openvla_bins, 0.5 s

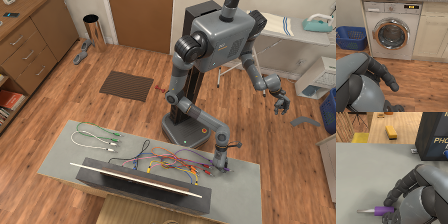R 327 323 1037, 43 62 66, -56 75 -34, 1, tips 16 35 123, 25 59 125, 6 45 64, -14 43 57. L 684 2 1106, -5 91 41, -96 6 -26, 12, tips 17 -27 123, 25 -66 125, 6 -44 75, -13 -40 67. Base. Camera 1076, 5 -52 -85

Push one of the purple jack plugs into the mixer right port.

161 133 123 129 127 125 0 128 128 128 128 128 128 128 128 128 128 128 128 128 128 128 128 128 128 32 128 128 128 128 128 128 128 128 128 128 128 128 128 128 128
